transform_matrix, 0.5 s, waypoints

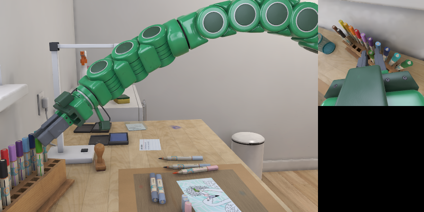R 693 747 158, 20 79 -57, 97 -24 1, 21. Camera 6 1177 395, 61 -77 -21, -79 -62 0
matrix: 0.135 0.970 0.204 0.693 0.559 -0.244 0.793 0.747 0.818 0.007 -0.575 0.158; gripper: 0.021

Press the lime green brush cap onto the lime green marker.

matrix: 0.135 0.970 0.204 0.663 0.559 -0.244 0.792 0.711 0.818 0.006 -0.575 0.211
